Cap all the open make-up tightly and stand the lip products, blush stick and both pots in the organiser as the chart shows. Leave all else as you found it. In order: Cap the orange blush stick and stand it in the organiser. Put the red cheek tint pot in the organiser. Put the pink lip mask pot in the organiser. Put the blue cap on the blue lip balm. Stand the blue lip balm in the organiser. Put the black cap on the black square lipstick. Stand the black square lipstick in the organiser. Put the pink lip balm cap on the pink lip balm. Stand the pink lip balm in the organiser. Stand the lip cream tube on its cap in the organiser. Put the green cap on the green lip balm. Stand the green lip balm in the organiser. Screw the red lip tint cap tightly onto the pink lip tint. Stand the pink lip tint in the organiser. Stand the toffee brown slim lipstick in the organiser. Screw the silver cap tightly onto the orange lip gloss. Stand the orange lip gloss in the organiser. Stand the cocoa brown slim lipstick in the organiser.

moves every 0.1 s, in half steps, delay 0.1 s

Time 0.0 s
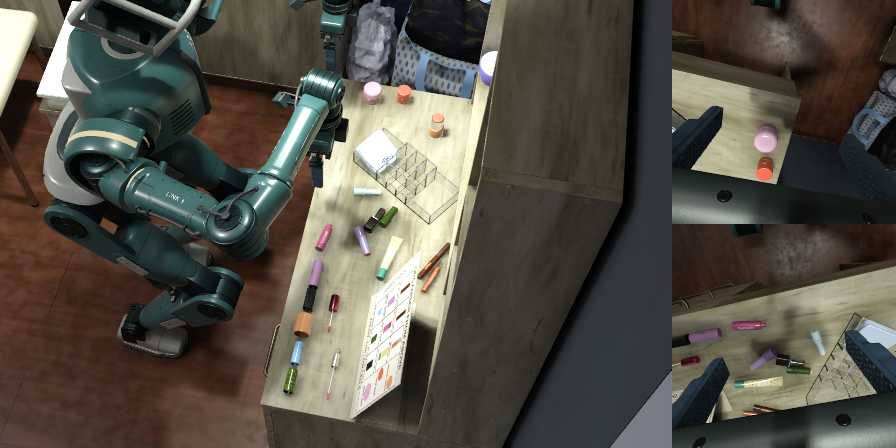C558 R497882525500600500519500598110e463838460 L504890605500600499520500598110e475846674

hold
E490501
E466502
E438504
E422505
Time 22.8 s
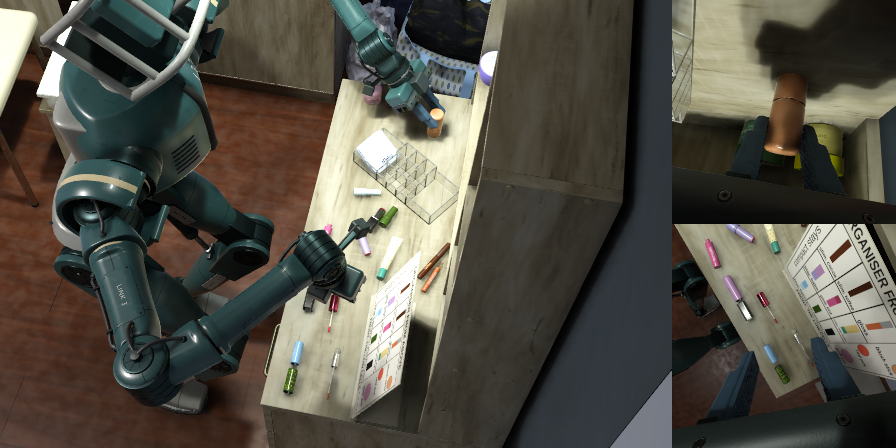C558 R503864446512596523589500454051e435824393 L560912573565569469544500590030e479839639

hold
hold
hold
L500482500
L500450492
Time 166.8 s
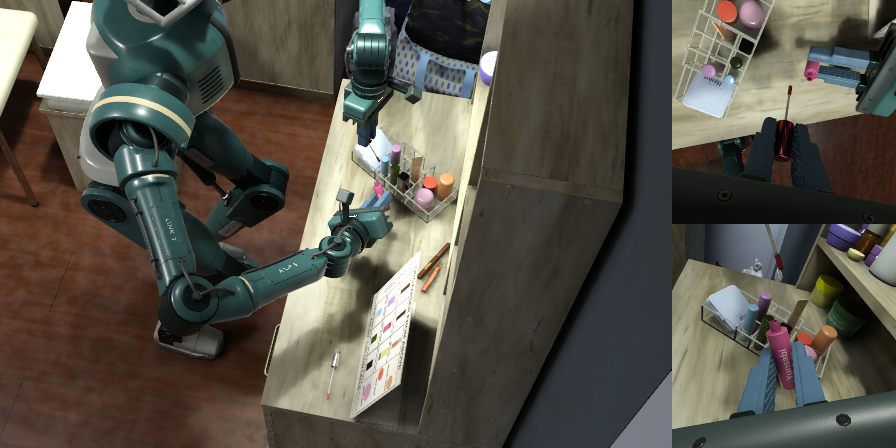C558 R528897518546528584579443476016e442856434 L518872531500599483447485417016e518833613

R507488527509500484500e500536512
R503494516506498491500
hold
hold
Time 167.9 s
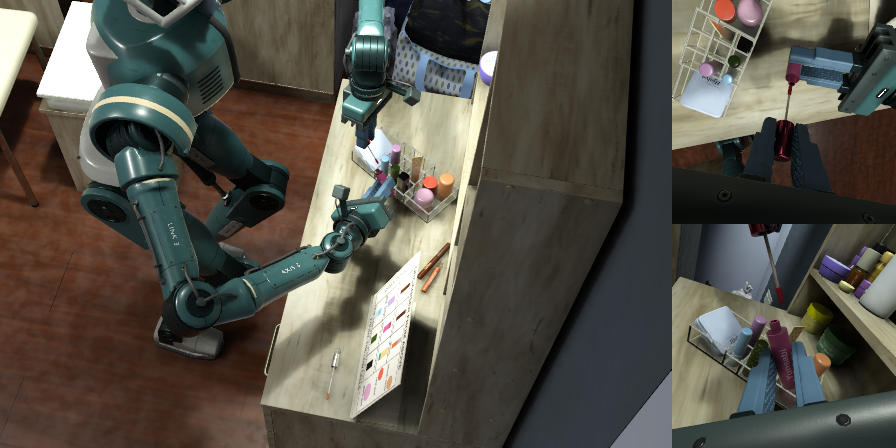C558 R528894523547520586574438474016e442861436 L517873530498599483446485417016e518835613

L496508499
R498498500 L498506498
hold
hold
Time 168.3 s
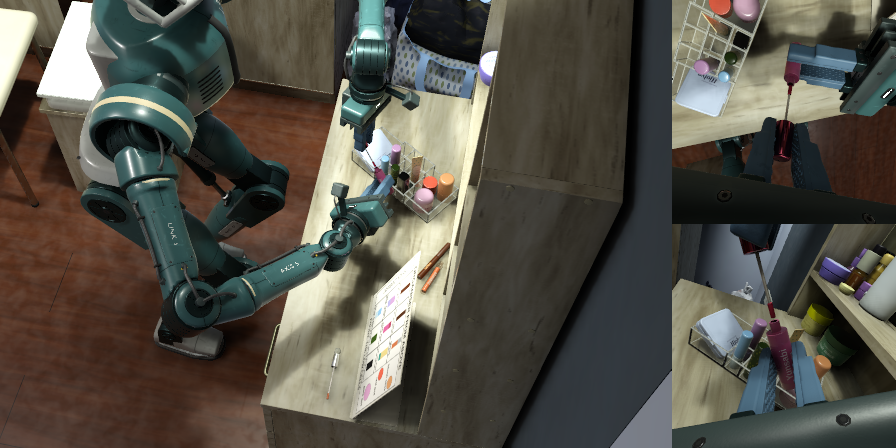C558 R528893523547520586574438474016e442861435 L517875530497599483446485418016e518835613

hold
L500500500500500502500
hold
hold
hold
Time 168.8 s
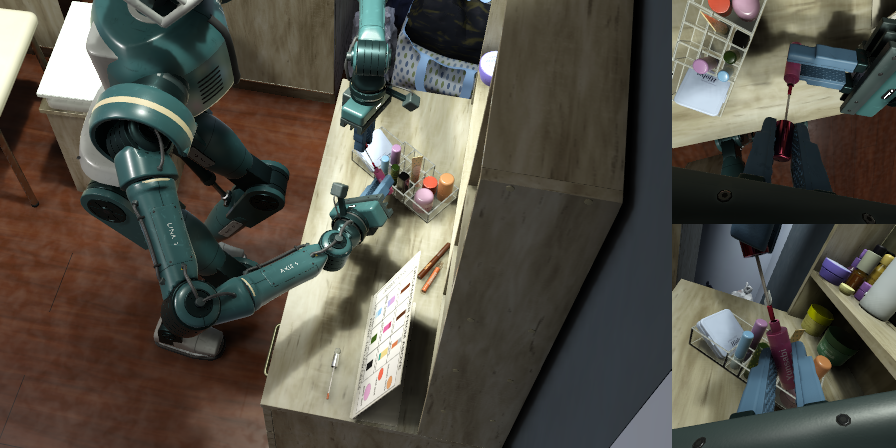C558 R528893523547520586574438474016e442861435 L516875530496599484446484418016e518836613

L500500500500500498500
R498496502 L502502498
R495492505 L506506497
L504506497
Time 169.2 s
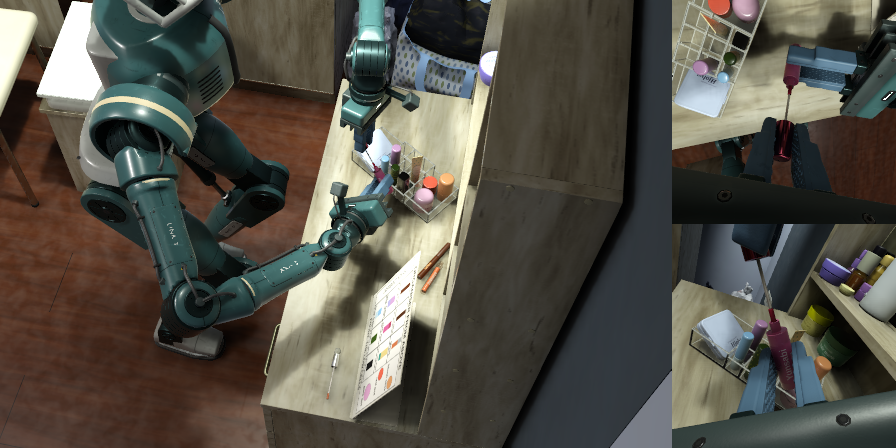C558 R527892524547520586574438474016e442861435 L517876530497599483446485418016e518836613

hold
hold
R495492505 L505508495
R490484510 L510516490
R492484510 L508514490
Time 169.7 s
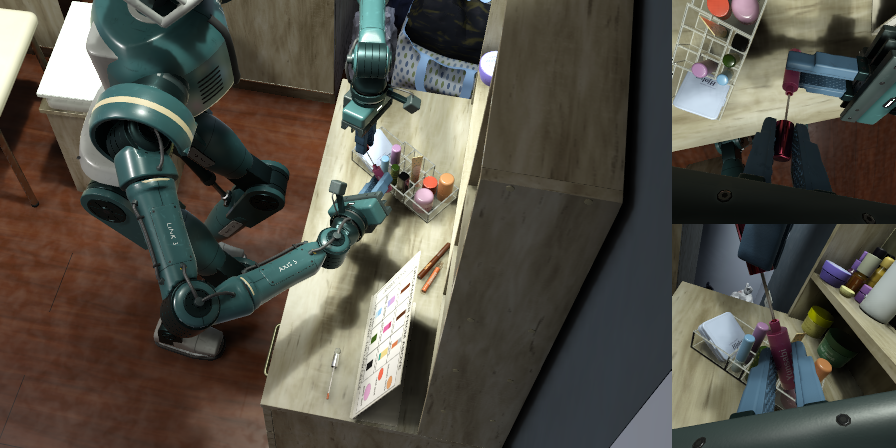C558 R526891524547520586574438474016e442860435 L518877529497599483446485418016e517837612

R495490505 L505508495
R498496502
hold
L500500500
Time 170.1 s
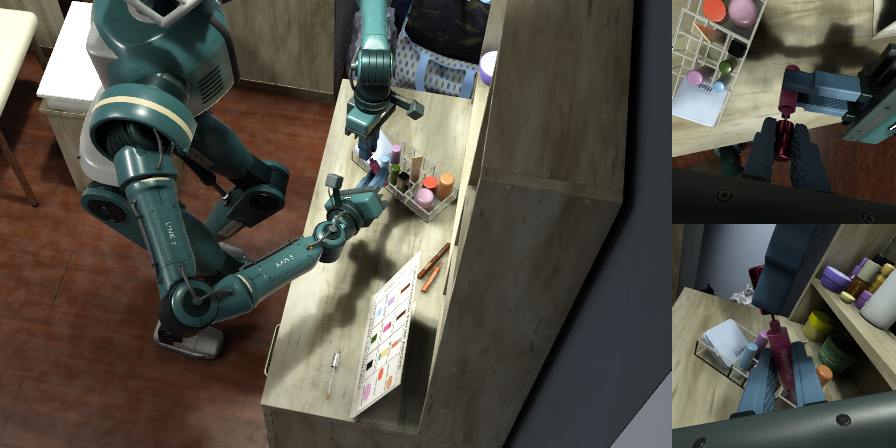C558 R526889525547520586574438474016e442859434 L519879528497599483446484418016e517837611

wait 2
R498498500 L502502500
hold
R498496502 L502504500
R497494505 L504506497
R495494505 L505508495
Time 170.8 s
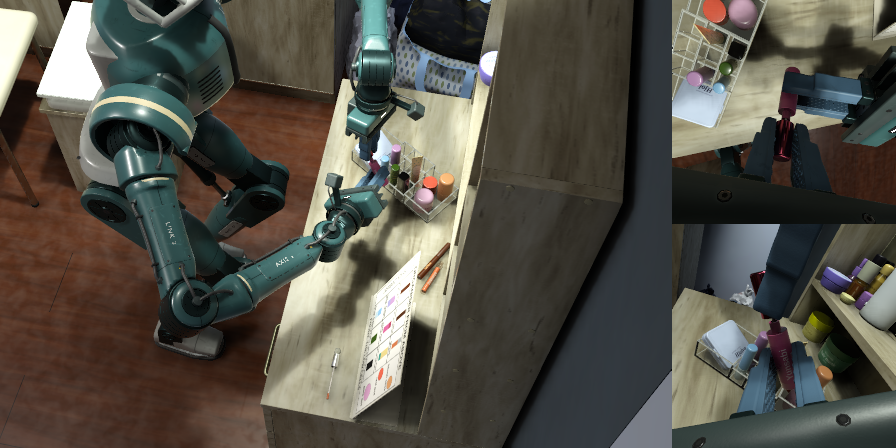C558 R525889526547520586574438474016e442858434 L519879528497599483446484418016e517838611

R494494503 L503506495
hold
L502502500
hold
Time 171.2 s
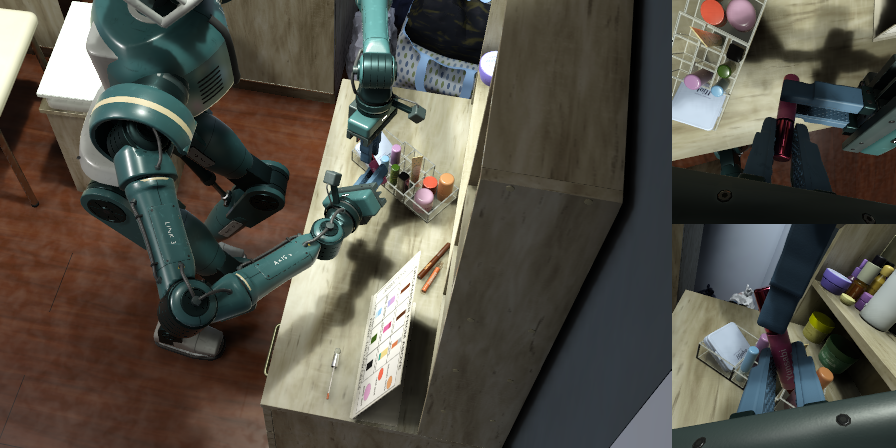C558 R525888526548520586574439473016e441858434 L520880527497599483445484418016e517838610

hold
L502502500500500500516
hold
R500498502500500498500
hold
L500498500490488500500
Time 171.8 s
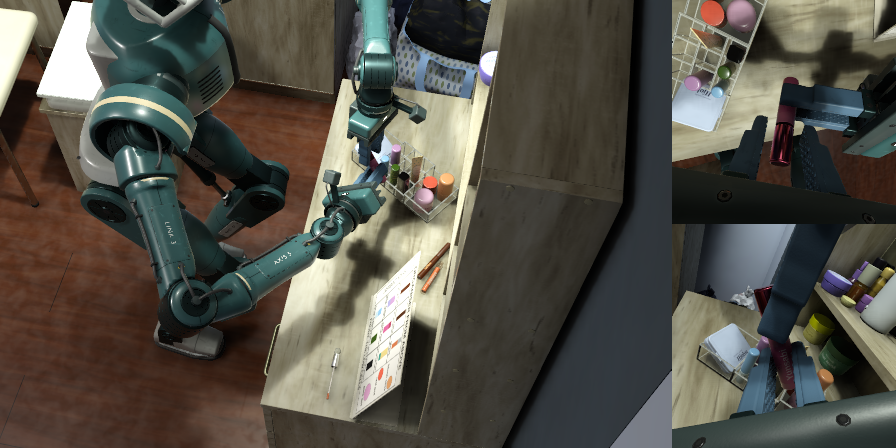C558 R524888526548520586574438474016e441858434 L520880527497599483445484418032e517838610

L500496502474466503500
L499494504464452503500
L499494504462446503500
L497494505464442503500
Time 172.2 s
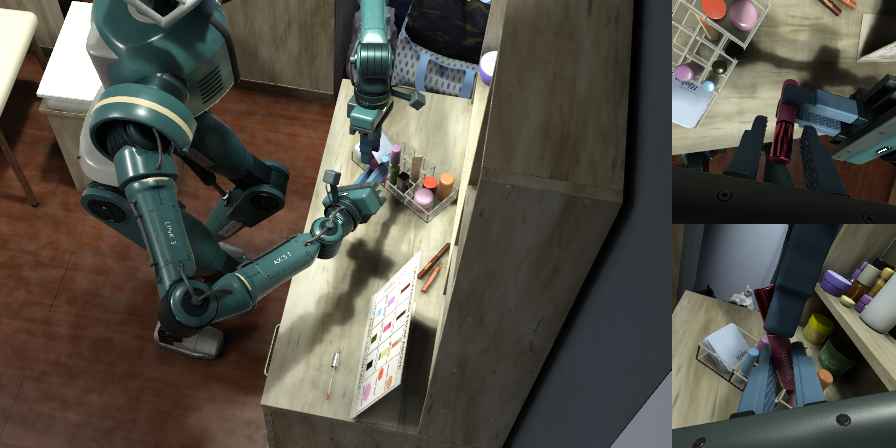C558 R525888526548520586574438474016e441858434 L520880527501595468464470412032e517842619

L497494505466442503500
L496494503470440504500
L496496503473438505500
L494496503474438505500
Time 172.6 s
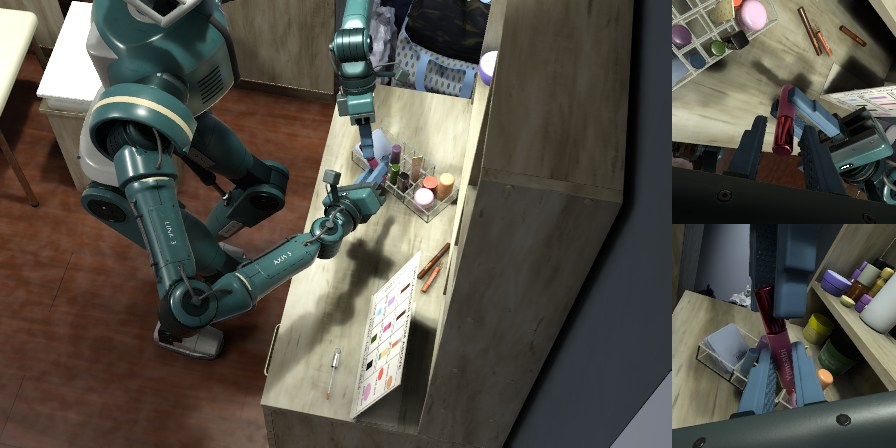C558 R524888526548520586574438474016e441858434 L519878529518584449504447415032e516848630

L494496503479436506500e498518490
L494496501483440507500
L496498501485446509500
R500500500 L496498501489456508500
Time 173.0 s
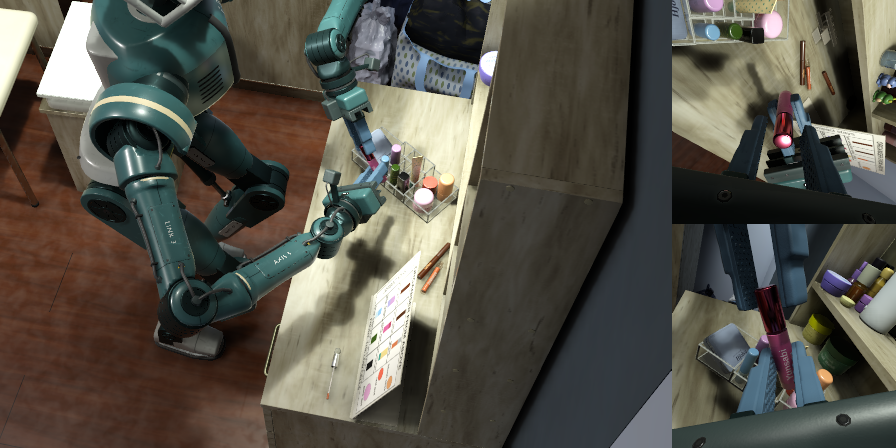C558 R525888526548520586574438474016e441858434 L518877529538577448541436435032e515852629

L498498500493470505500
L498498498496484503500
L500500500
hold
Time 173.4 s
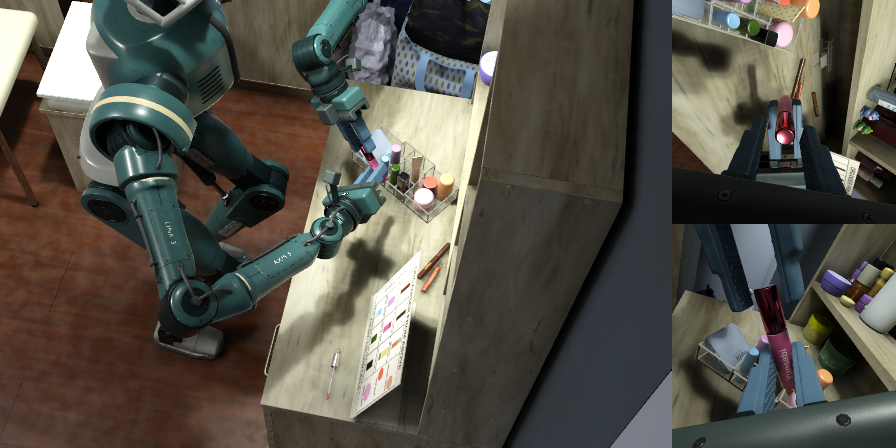C558 R525888526548520586574438474016e441858434 L518877529547576454558435452032e515855623

hold
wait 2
L500500498
L502500498
Le502492502
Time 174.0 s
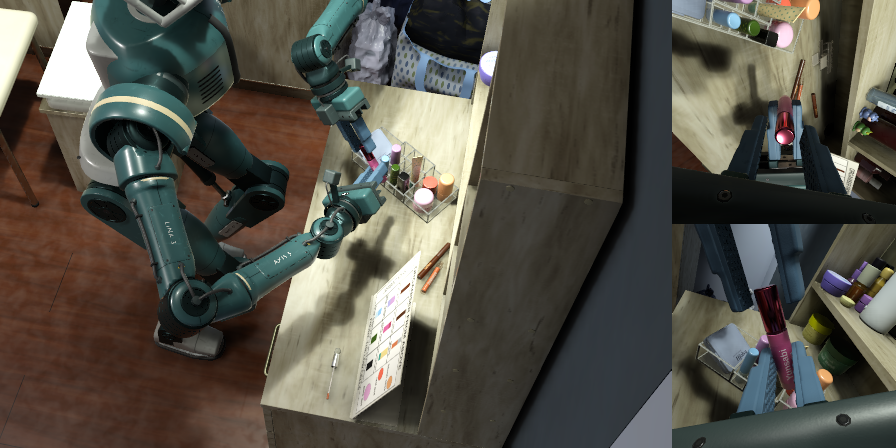C558 R525888526548520586574438474016e441858434 L518877529547576454558435451032e515855623

hold
hold
L500500500
L500500500500500500468
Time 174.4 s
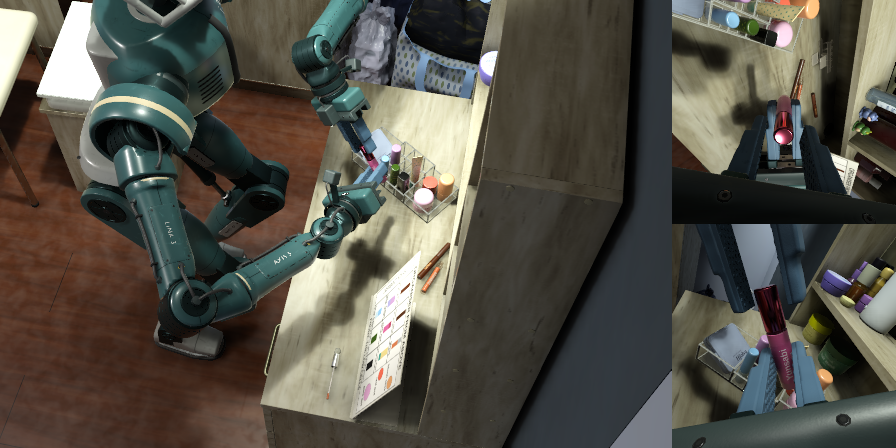C558 R524888526548520586574438474016e441858434 L518877529547576454558435451032e515854624

hold
hold
hold
hold
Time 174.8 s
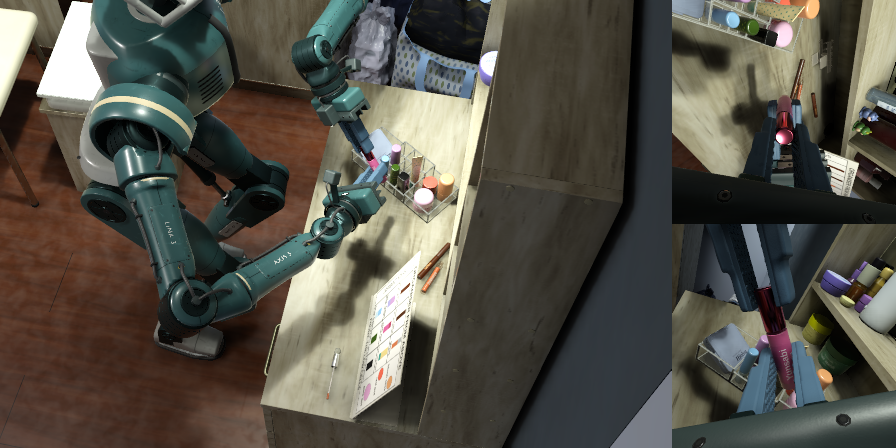C558 R525888526548520586574438473016e441858434 L518877529547576454558435451016e515854624

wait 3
R498500500496494503500 L500500500519532482500
R498500500495490505500 L500500500537564462500
R500500502493488505500 L502498500546574454500
R498500502493488505500 L502498500546576454500
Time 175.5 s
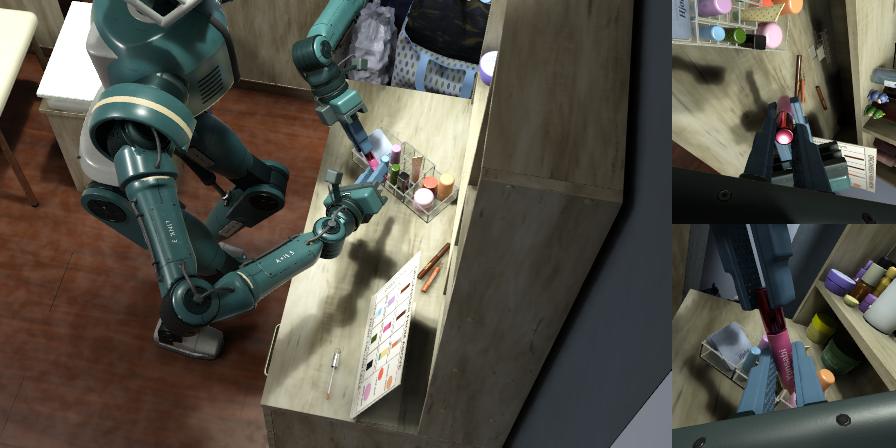C558 R524888526543523587576439478016e444855434 L518877529546576454528438427016e516847624

R498500500493488507500 L500498498544576455500e505444503
R498500502493488507500 L500500498544576455500
R498500502493488507500 L500498498546576454500
R498500502493490507500 L500498498546576454500
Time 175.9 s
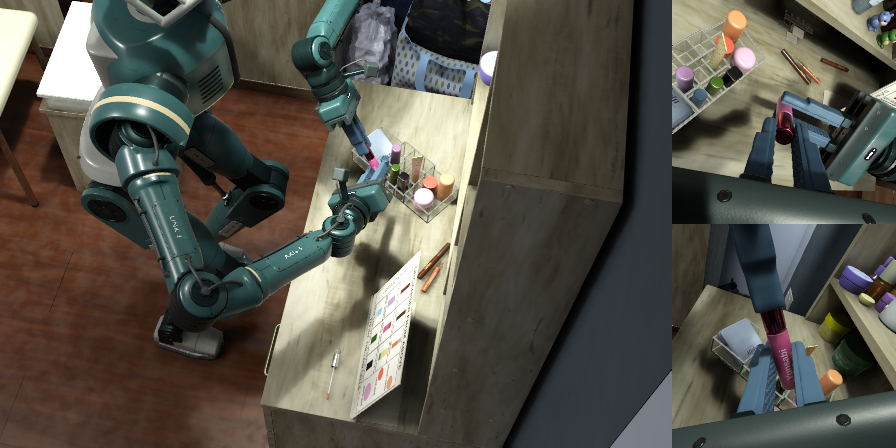C558 R524888526535530589581442488016e448851434 L518877529547576454464469412016e517835625

R498500502493490507500 L500498498544578455500e498448502
R498502502493488507500 L500500498544578455500
R499500504493488507500 L502500498544576455500
R498502502493488507500 L500500498544576455500e491446494
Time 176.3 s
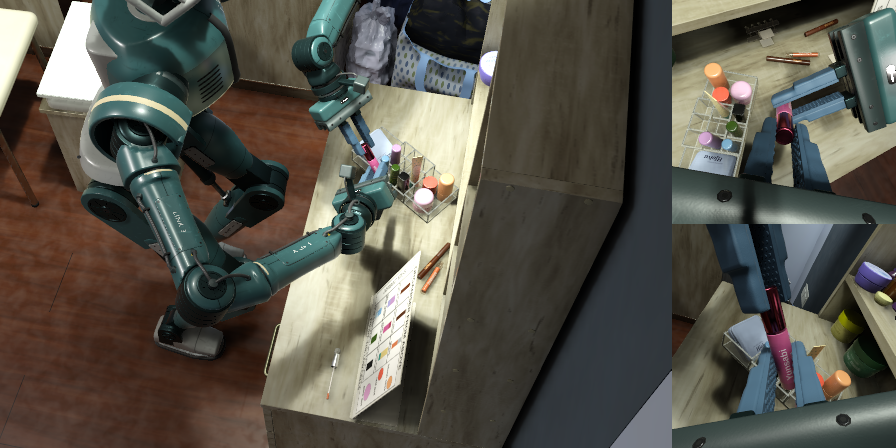C558 R524888526527536590584446497016e450848435 L518877529547576454422511438016e517826624

R498500502493488505500e520488506 L500498498544578455500
R498500502493490505500 L500498498546576454500
R500498502493490507500 L500498498546576454500
R500500502493488507500 L500500498545576457500
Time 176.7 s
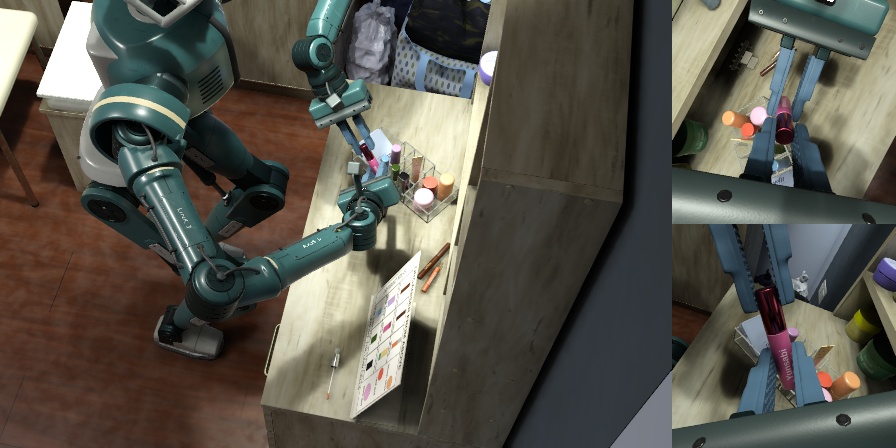C558 R524888526518542589586450506016e454845436 L518877529547576454414552498016e515815622

R501500504493490507500 L500500498545576457500e483450487
R501500504493490505500 L500500498546578454500
R500498502495488505500 L500498498546578454500
R500500502495490507500 L500500498546576454500e475450478
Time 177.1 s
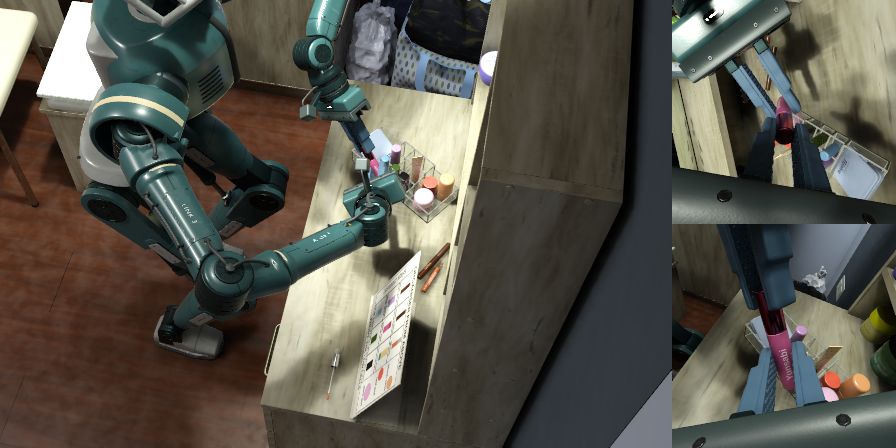C558 R524888526507547588588455518016e459843439 L518878529547576454459564565016e510801618

R501500504493490507500 L500500498544576455500
R498498502493490507500 L500500498544576455500e468448474
R500498502493490507500 L500498498546576454500
R500498502495488507500 L500498498546576454500
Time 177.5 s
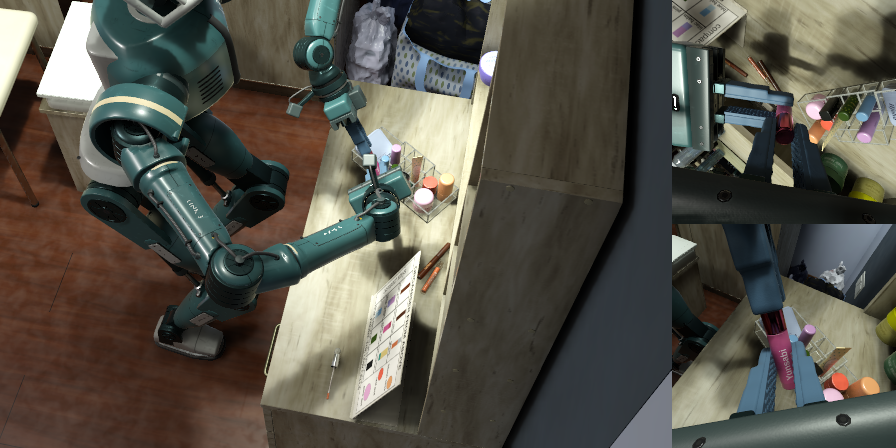C558 R523889526498552586588460526016e462841441 L518878529547576454515545588016e505793614

R500500502495488507500 L500500498546576454500
R500500502493490507500 L500500498546576454500e454456460
R498498502493490507500e519486515 L500498498544576455500
R498498502495490507500 L500498498544576455500
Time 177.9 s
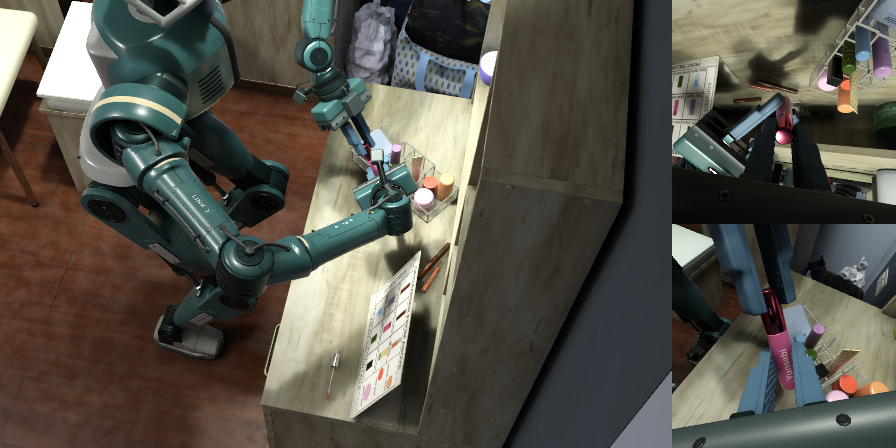C558 R523889526488556582587466535016e467840444 L518878529547576455570500571016e496782606

R501500504495488507500 L502500498546576454500
R500500502493488507500 L502500498546576454500e471484475
R498500502493488505500 L500500498546576454500e495498497
R498500502493490505500 L500500500541570457500e505502503
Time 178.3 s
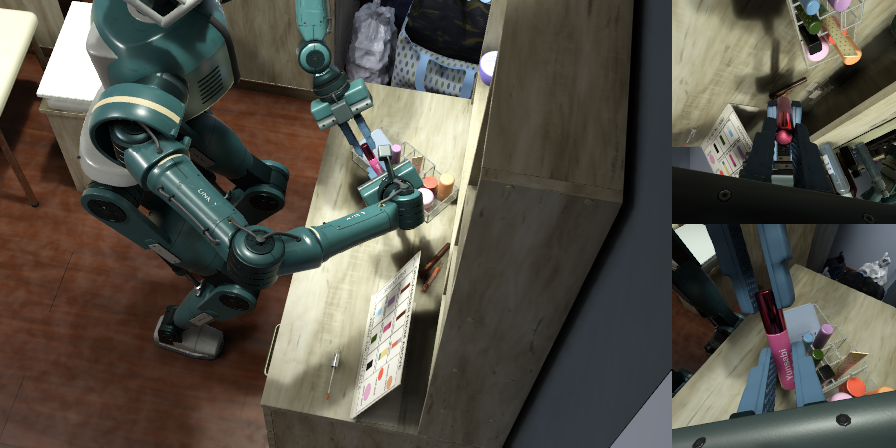C558 R523888526478559578586473544016e472838449 L518878529546576454587452508016e486776598

L502500500527546472500e502502500
R498500500498496502500
hold
L502500500
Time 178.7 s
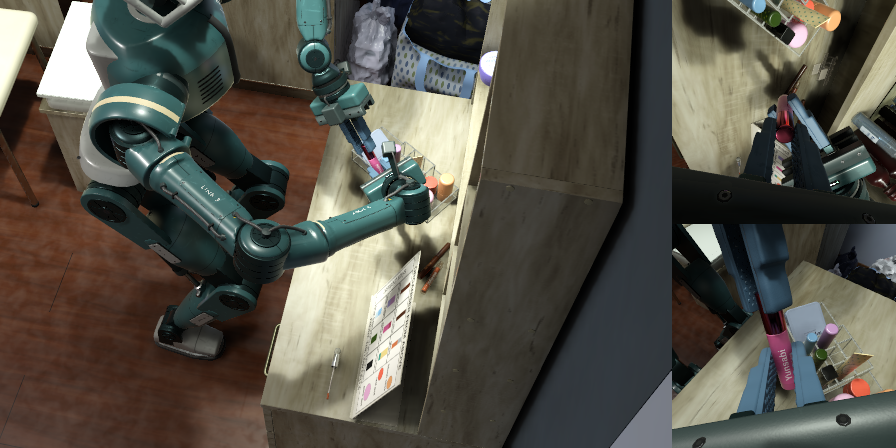C558 R523888526474560576585476548016e473837450 L518878529546576454577440477016e486776598

R498500500500498500520
hold
hold
hold
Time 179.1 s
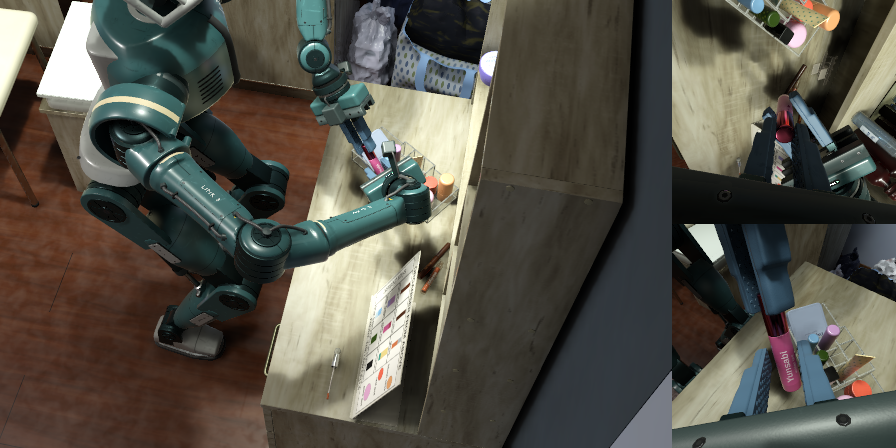C558 R523888526474560576584476548035e473837450 L518878529546576454576439477016e486776598

hold
hold
R511478471
R518458446
R514466457 L502500502501496504500
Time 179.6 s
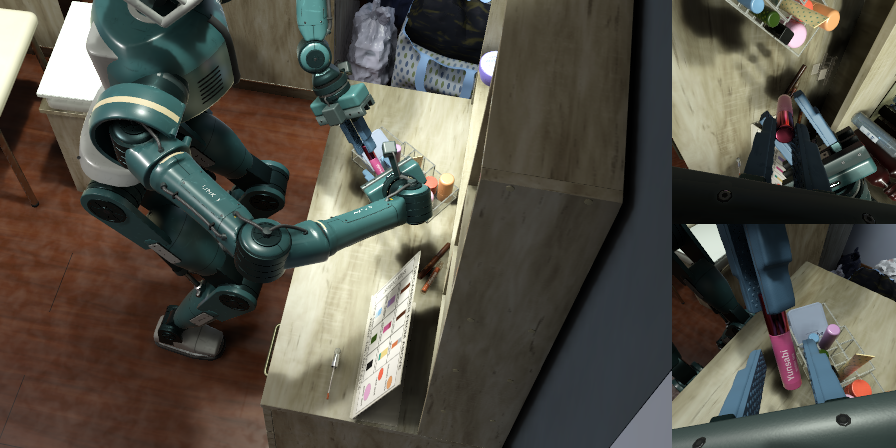C558 R524887524474560575584476548036e473837450 L518878529546576454576440477016e487776598

L507498505500492508500
L507498507500490510500
L507498505500490510500
L507498505500492510500
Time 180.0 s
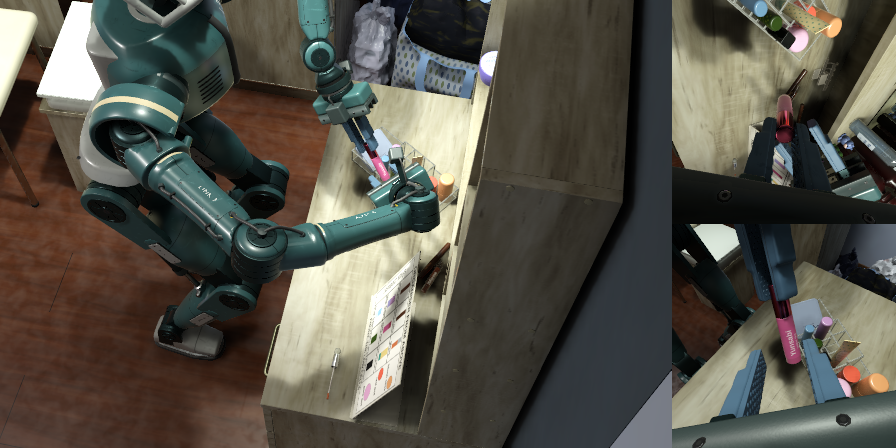C558 R526883519474560576584476548036e472835449 L520878530544579457581444481016e483774596

R500500500 L509496504500492510500
L507498507500490510500
L505498505502490510500
L509496504500490510500e456490462
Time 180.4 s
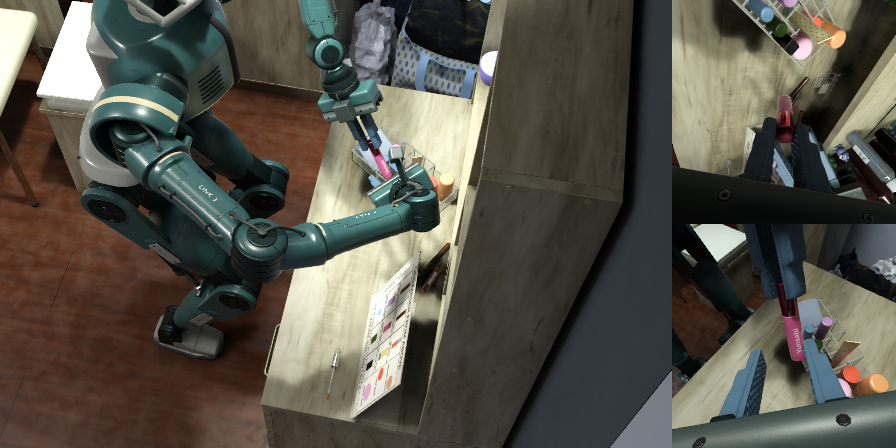C558 R526883519474560576584476548036e472835449 L521877530541581459585450486016e479772593

L513492502498490509500e488496490
L511496504500490508500e521502522
L516502511502478520500e574522567
L526506519504464532500e615548598
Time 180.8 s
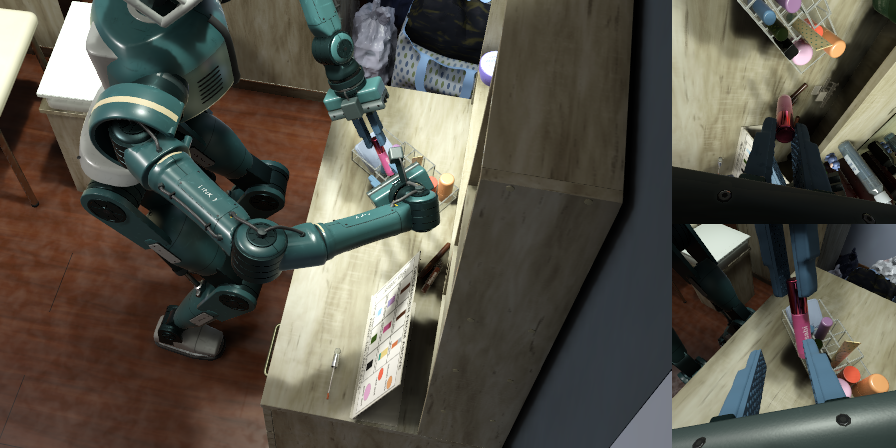C558 R526883519474560576584476548036e472835449 L523876531539584462589456493016e476771590

L536510528506454542500e621572599
L543514530508446543500e602588572
L547516532513438544500e584596547
L547518534518434541500e569596519
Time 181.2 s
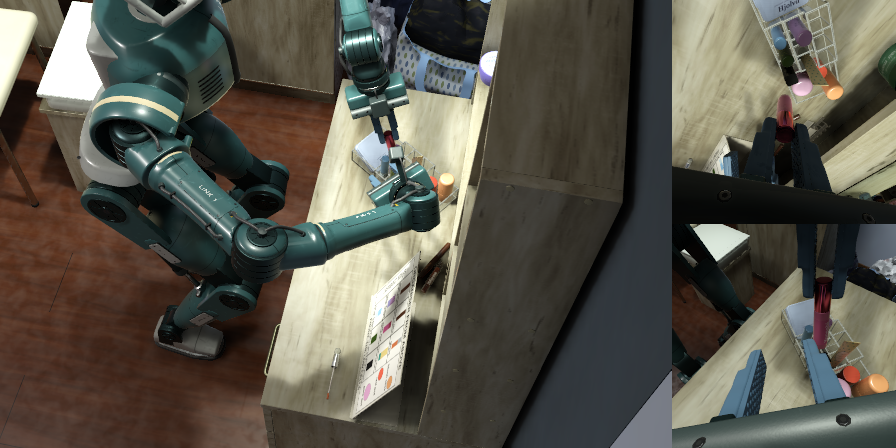C558 R526883519474560576584476548036e472835449 L532878537521595478595486528016e503791611

L545522532521436537500e555594500
L534534526519446527500e540582486
L522546518516458519500e524562479
L510550508510478508500e514542479
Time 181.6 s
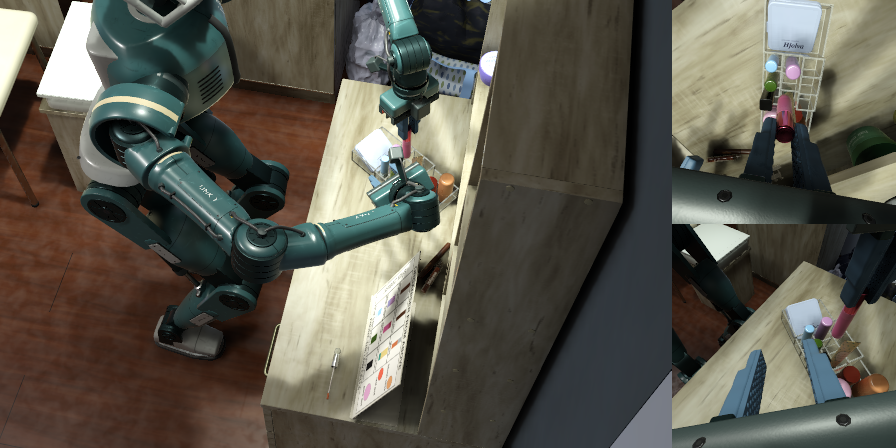C558 R526883519474560576584476548036e472835449 L540884542501600497576501565016e512808610

L503548504e508526488
L500536500
L500522500
L500510500500500500500
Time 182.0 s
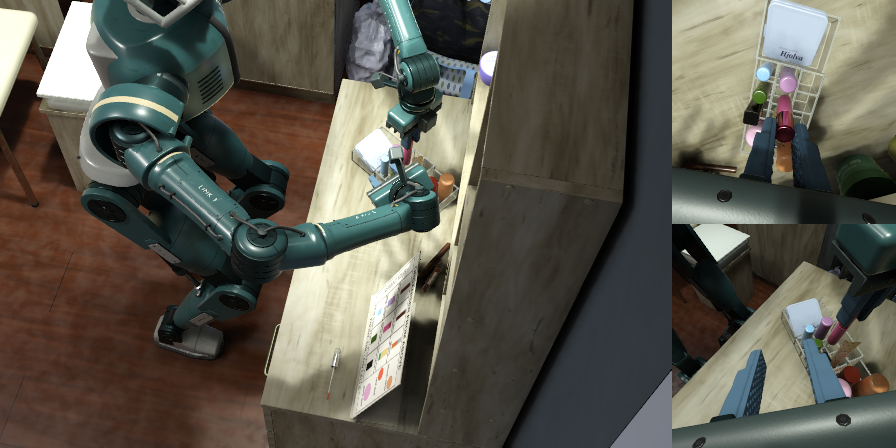C558 R526883519474560576584476548036e472835449 L541892543499600500572501570016e514812608

L500502500
hold
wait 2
L498502498
L493506497502500498500
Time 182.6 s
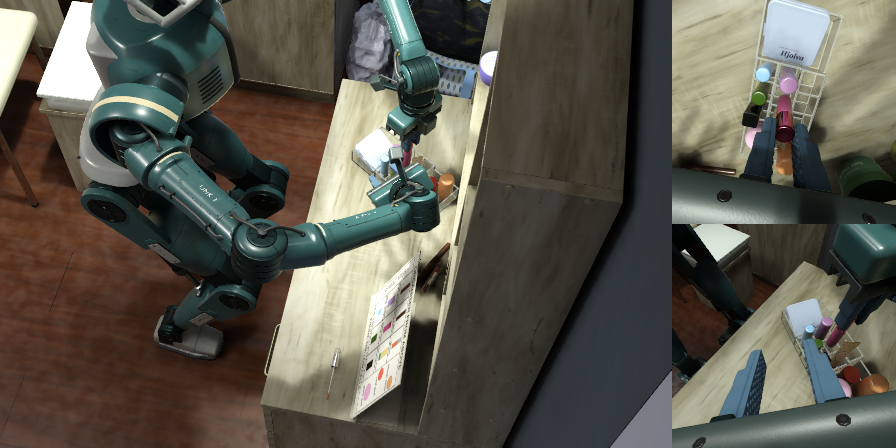C558 R526883519474560576584476548036e472835449 L541893543499600500572501570016e514813608

L496510499
L500512500
L500514500
L500514500
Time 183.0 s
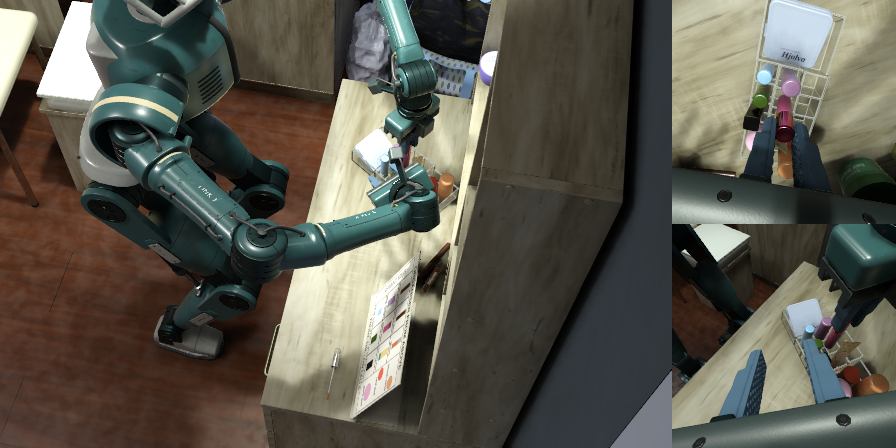C558 R526883519474560576584476548036e472835449 L540896543500600500572500570016e514814607

hold
L500502500
hold
hold
L500512500
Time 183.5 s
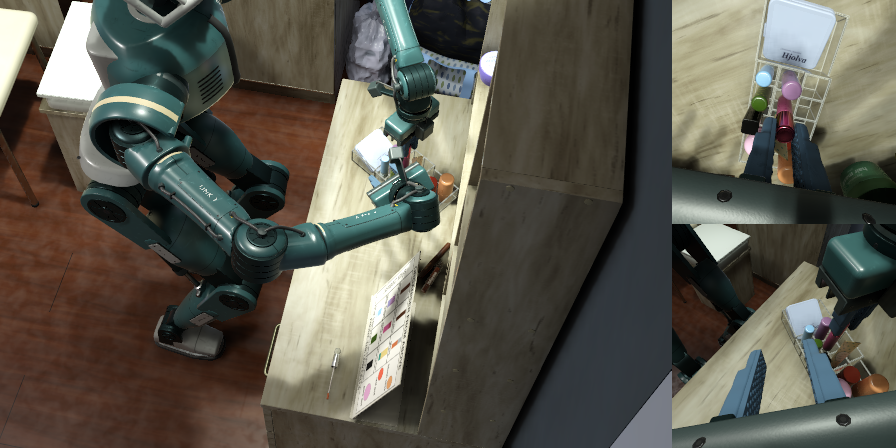C558 R526883519474560576584476548036e472835449 L540897543500600500572500570016e514814607

L500524500e506522501
L500530500e507528505
L500528502e507526503
L500524500
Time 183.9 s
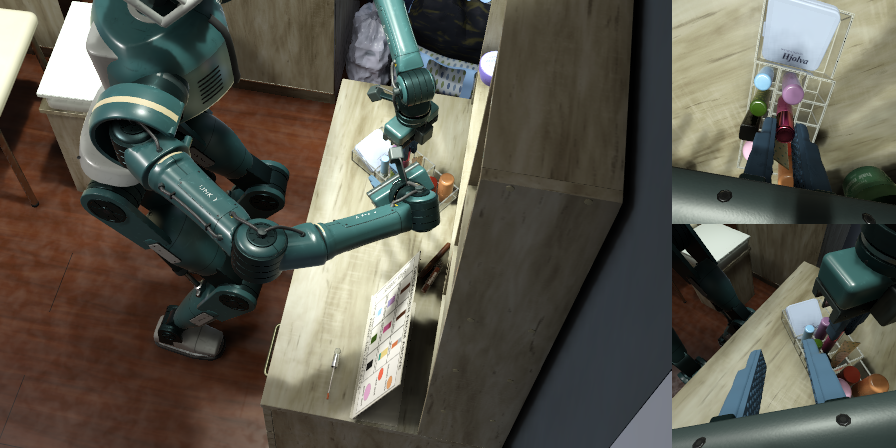C558 R526883519474560576584476548036e472835449 L540902543500600500572500570016e515819607

L500516500
L500510500
hold
hold
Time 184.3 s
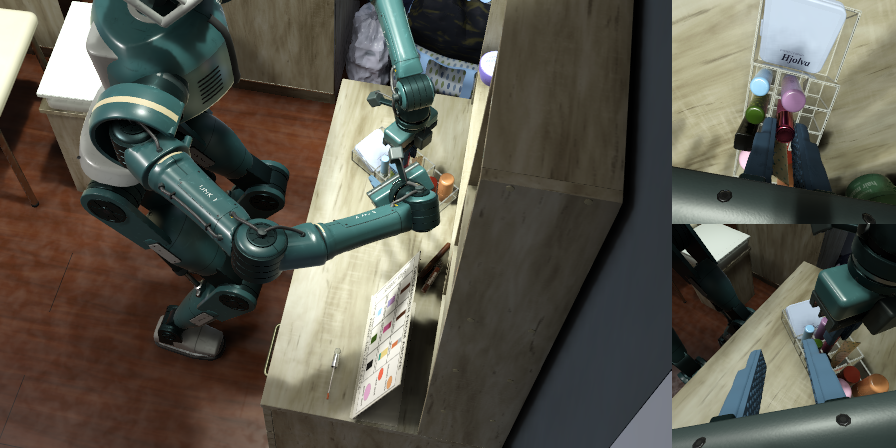C558 R526883519474560576584476548036e472835449 L540905543500600500572500570016e516821607

hold
L500502500
L500504500
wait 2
L500504500500500500510
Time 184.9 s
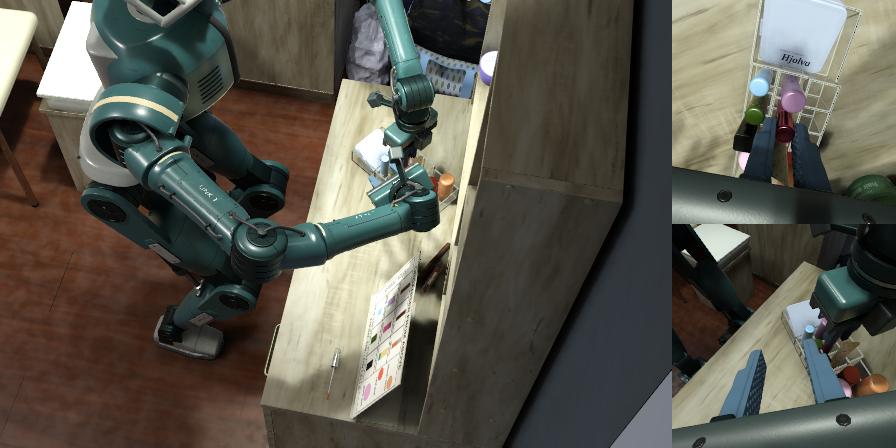C558 R526883519474560576584476548036e472835449 L540906543500600500572500570016e516821607

hold
hold
hold
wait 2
R509510494480524514540 L502466512
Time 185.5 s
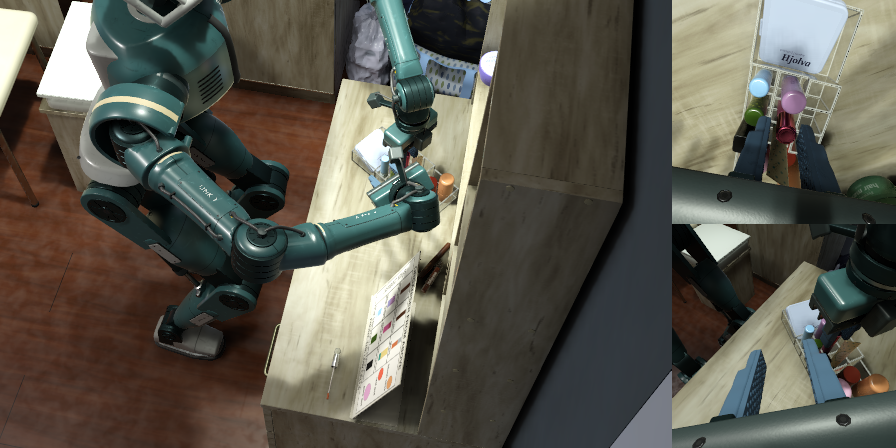C558 R526883519474560576584476548036e472835449 L540906543500600500572500570026e516821607

R516522489461548528540e496456499 L505438527
R518530488453560531540 L512448561
R518536488455562529540 L517478586500500502500
R520538486460566526540 L514494562
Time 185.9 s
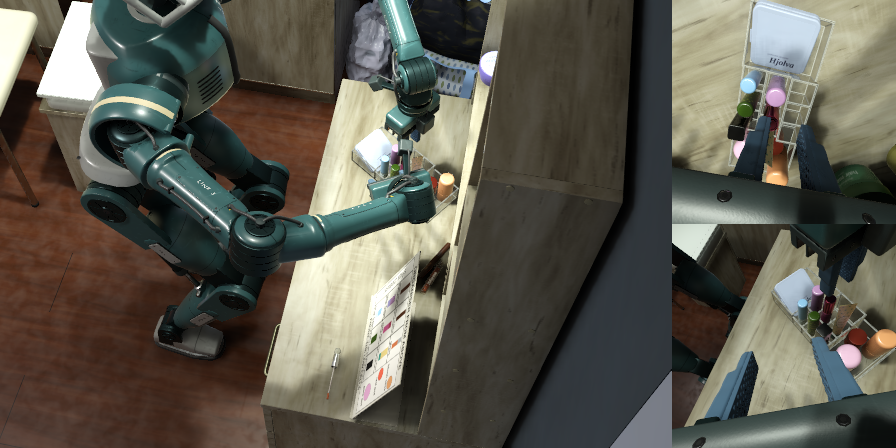C558 R529888517485576564598503519061e472826449 L542897552500600500572500570026e515815619

R519536484461568522540 L504498522
R519534482465570517535e508446523
R519532484468574514500e508458521 L500500500
R519532484469576510500e507484513
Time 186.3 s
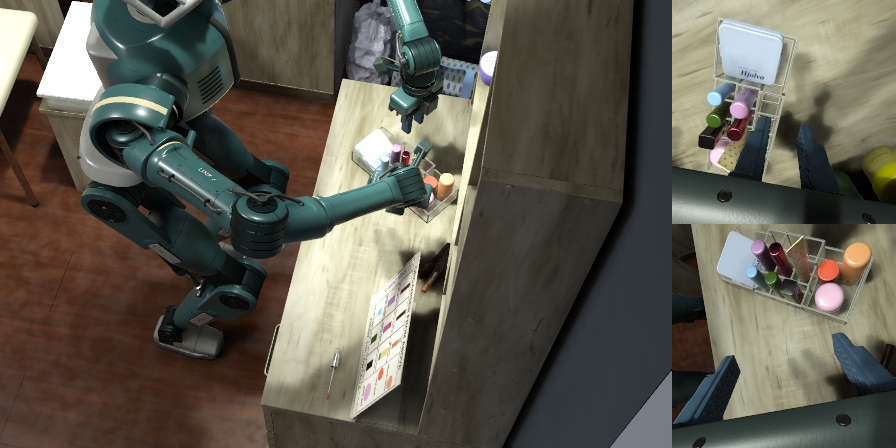C558 R533896513500590544593516466097e474817453 L543896557500600500572500570026e515815621

R519532482473576507500e509494513
R521530480476578503500e511498514
R521528480479580498500e512508512
R521526482482580493500e514516511
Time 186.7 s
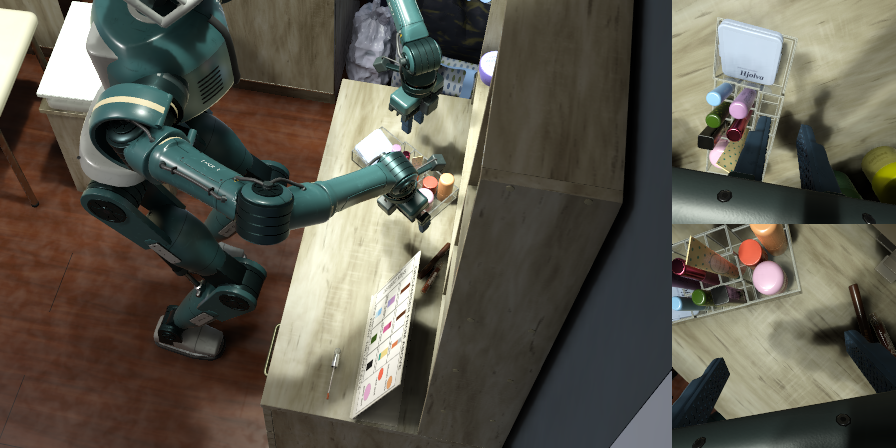C558 R537902509516597520558508419110e476817456 L543896558500600500572500570026e515815621

R522524479484580489500e520514519
R526522477484580483500e521512522
R526520475488580478500e520520521
R526518475491578473500
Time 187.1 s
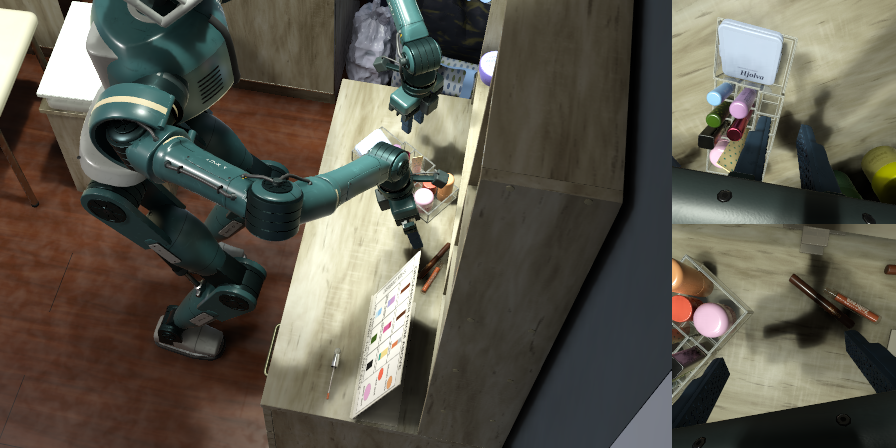C558 R542907505528596498510495401110e479819459 L543896558500600500572500570026e515815621

R528514474494576471500
R529508472495574466500
R531504470497568464500
R533500469499546474500
